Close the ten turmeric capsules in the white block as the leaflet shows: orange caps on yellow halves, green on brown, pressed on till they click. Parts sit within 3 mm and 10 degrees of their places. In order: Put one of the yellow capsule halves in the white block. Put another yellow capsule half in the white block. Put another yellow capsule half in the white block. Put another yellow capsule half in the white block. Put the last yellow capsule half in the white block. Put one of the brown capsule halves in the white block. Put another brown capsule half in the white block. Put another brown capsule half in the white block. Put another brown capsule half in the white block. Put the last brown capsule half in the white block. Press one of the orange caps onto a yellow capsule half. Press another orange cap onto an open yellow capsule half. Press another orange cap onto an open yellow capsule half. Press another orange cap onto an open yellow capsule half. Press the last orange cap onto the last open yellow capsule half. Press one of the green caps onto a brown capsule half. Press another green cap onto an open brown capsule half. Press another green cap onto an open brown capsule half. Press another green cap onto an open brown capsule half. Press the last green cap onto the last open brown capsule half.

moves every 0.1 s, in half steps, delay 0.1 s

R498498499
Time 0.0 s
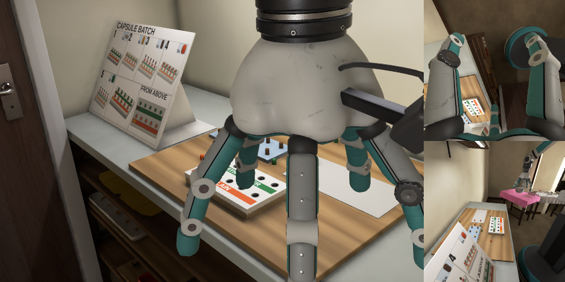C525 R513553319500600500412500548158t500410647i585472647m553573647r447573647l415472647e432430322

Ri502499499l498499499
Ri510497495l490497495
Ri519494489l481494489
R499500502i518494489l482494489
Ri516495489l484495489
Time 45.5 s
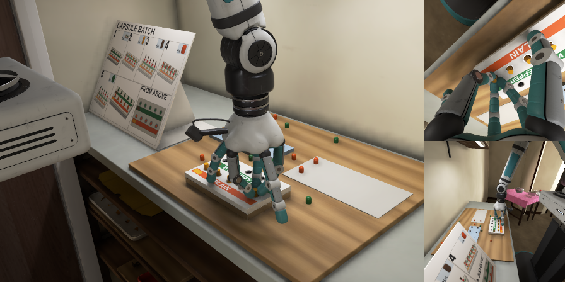C525 R511602414500600500579500562005t500490647i589471645m507508646r494509647l404469642e475445398

Rt500499500m499500500r500499500
R498498500m500501500r500501500
Rt500499500m501501500r499501500
R499496498
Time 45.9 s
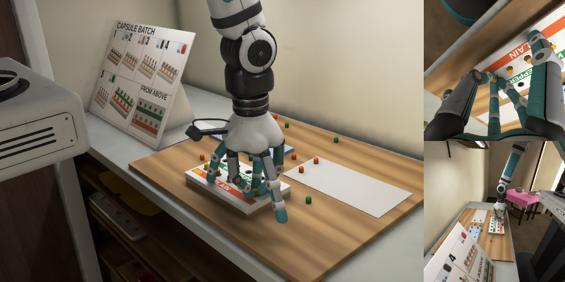C525 R511602414500600500579500562007t500488647i589471645m507509647r493509647l404469642e475445398

R499494498t500499500m501501500r499501500
R499486498t500495500i502500499m503504500r497504500l499500499
R500476500i511496494l492497494
R501470502i513496492m502503500l488496491
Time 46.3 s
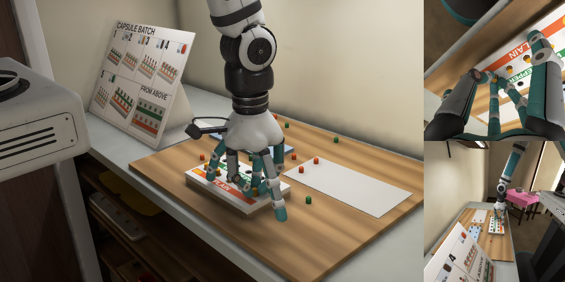C525 R511600414500600500579500562013t500486647i590471644m509511647r491511647l404469642e473443398

R501470511i516495490l489496492
R509480539i514496490m500501500l491497492
R515490570i511497492l494498495
R523496598i506498495l497499497
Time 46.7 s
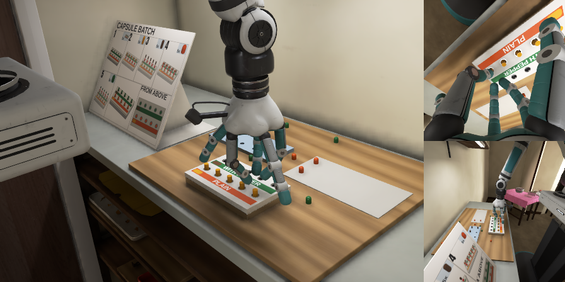C525 R512595421500600500579500562018t500483647i608465633m510513647r490514647l391464632e470442401

R527498616l496499496
R525502615
R523502607502498500500l497499497
R521502590i501500499l496499496
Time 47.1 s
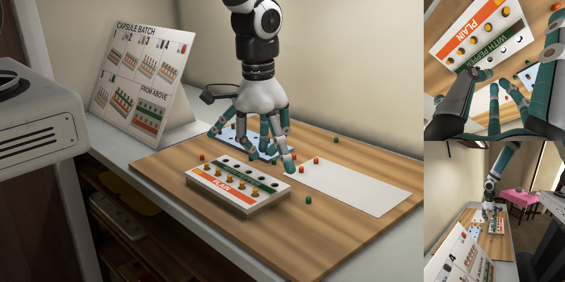C525 R518595445500600499579500562018t500483647i612464630m510514647r490514647l390464632e472449413

R517502572502500500500
R512500552l497499497
R508498535
R506498518
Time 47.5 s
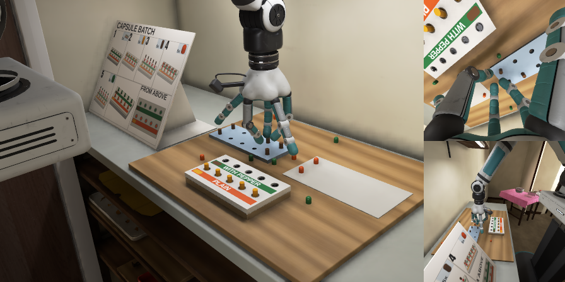C525 R521596460499600500578501562018t500483647i613464629m510514647r490514647l389464631e472454419

R502500507
hold
hold
hold
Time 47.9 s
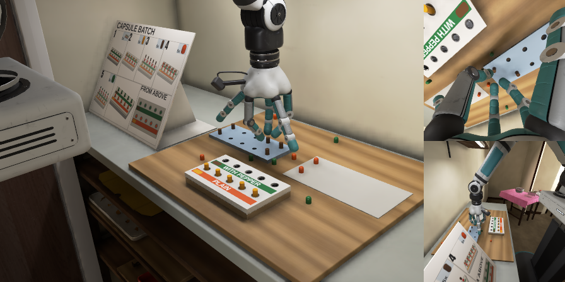C525 R522596462500600500578500562018t500483647i613464629m510514647r490514647l389464631e473455419

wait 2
R499508498
R499520498
R500526498
R500524498
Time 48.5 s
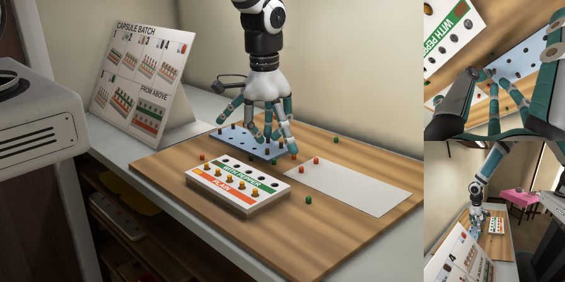C525 R521599462500600500578500562018t500483647i613464629m510514647r490514647l389464631e474457421

R499524496
R499520496t500503500m499499500r502498500l499499498
R499514498t500506500m497496500r504495500
R500510498
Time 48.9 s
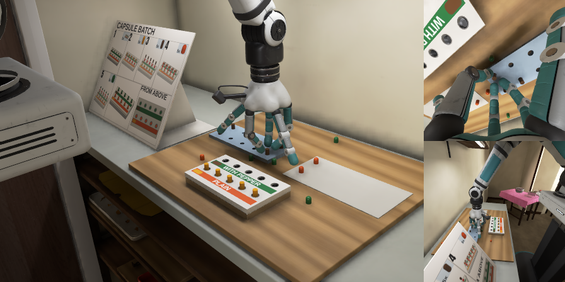C525 R521604462500600500578500562017t500484647i613464629m510514647r490514647l389464631e475459422

Rt500506500m497496500r504495500
Rt500506499m497495499r504495499
Rt500501499m498497499r505494501l496499496
Rt500504497i499500501m497497497r503496497
